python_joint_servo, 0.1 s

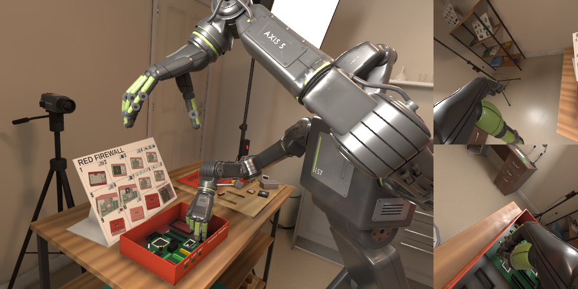R joints 26 42 -36 113 61 -71 -20, 418 -142 53, 0 -2 -100, 47 88 -2, 0, tips 14 44 124, 24 50 126, 6 53 125, -10 43 56, -22 42 51. L joints 111 23 -70 72 72 -98 45, 578 120 478, 0 0 -100, -100 0 0, 96, tips 15 12 123, 21 -106 124, 4 -106 125, -13 -107 122, -28 -104 102. Torso joints 443. Base. Camera 610 605 568, -26 -93 -25, -97 24 11
right.servo_j([0.448, 0.726, -0.624, 1.964, 1.072, -1.237, -0.347])
right.gripper.move(0.000)
right.move_thumb(0.014, 0.044, 0.124)
right.move_index(0.024, 0.050, 0.126)
right.move_middle(0.006, 0.053, 0.125)
right.move_ring(-0.010, 0.043, 0.056)
right.move_little(-0.022, 0.042, 0.051)
left.servo_j([1.942, 0.409, -1.230, 1.259, 1.258, -1.705, 0.786])
left.gripper.move(0.096)
left.move_thumb(0.015, 0.012, 0.123)
left.move_index(0.021, -0.106, 0.124)
left.move_middle(0.004, -0.106, 0.125)
left.move_ring(-0.013, -0.107, 0.122)
left.move_little(-0.028, -0.104, 0.102)
torso.move(0.443)
base.move(0.000, 0.000, 0.000)

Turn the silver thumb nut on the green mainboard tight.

right.servo_j([0.602, 0.681, -0.696, 1.743, 1.403, -1.386, -0.924])
right.move_thumb(0.015, 0.046, 0.123)
right.move_index(0.024, 0.048, 0.125)
right.move_middle(0.006, 0.051, 0.125)
right.move_ring(-0.010, 0.041, 0.059)
right.move_little(-0.021, 0.040, 0.054)
left.servo_j([1.941, 0.411, -1.230, 1.262, 1.258, -1.705, 0.787])
base.move(0.000, 0.000, -0.001)
